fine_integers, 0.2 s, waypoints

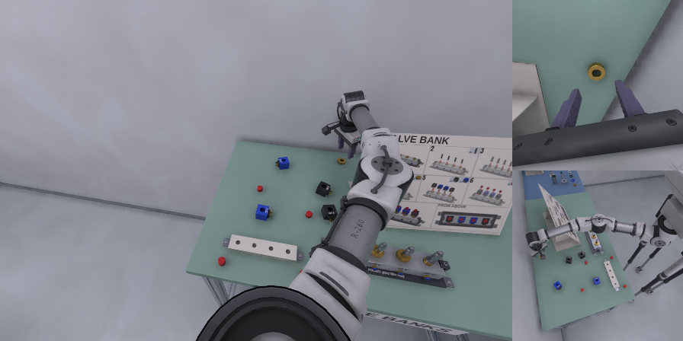R 942 -219 66, 11 -21 -97, 87 50 -1, 54. Base. Camera 249 15 614, 68 13 -72, 19 -98 0
94237,-21926,6639,14714,25437,-1858,5387,0,0,0

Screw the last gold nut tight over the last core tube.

94217,-21829,3938,14712,25438,-1859,5387,-21,-42,0
